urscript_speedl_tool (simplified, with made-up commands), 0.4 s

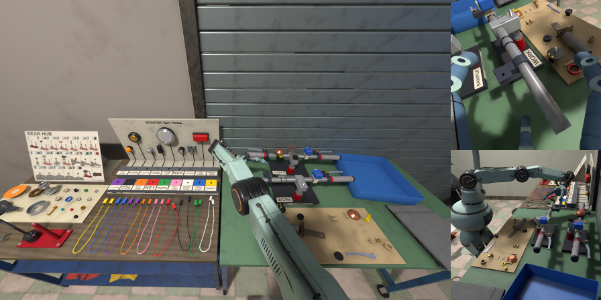R 167 602 519, 83 46 -31, -55 59 -59, 138, tips 0 -77 147, 67 38 147, -67 38 147. Base. Camera 739, 0 64 77, 100 0 0

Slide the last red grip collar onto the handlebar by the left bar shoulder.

speedl(in_tool([0.028, 0.051, -0.071, -0.19, -0.20, -0.19]), a=5)
rq_move(62)
set_thumb([0.000, 0.008, 0.000])
set_index([-0.023, -0.013, 0.000])
set_middle([0.023, -0.013, 0.000])
set_base([0.000, 0.000, 0.000])
